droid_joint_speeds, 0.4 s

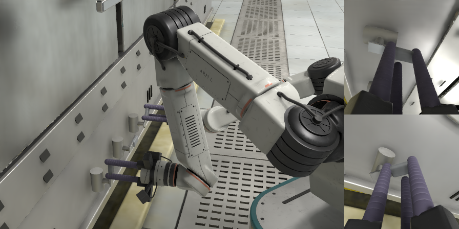R joints 75 14 73 71 -72 33 -113, 801 159 260, 71 70 0, 20 -20 96, 33. L joints 117 10 2 129 -10 131 71, 536 424 278, 71 70 0, -31 31 90, 33. Torso joints 71. Camera -360 806 915, 75 -49 -45, -54 -84 0

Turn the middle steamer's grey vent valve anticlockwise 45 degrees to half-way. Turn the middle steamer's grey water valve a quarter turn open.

[0.00, 0.00, 0.00, 0.00, 0.00, 0.00, 0.00, 1.00, -0.01, 0.00, 0.00, -0.01, 0.00, 0.01, 0.01, 1.00, 0.000]
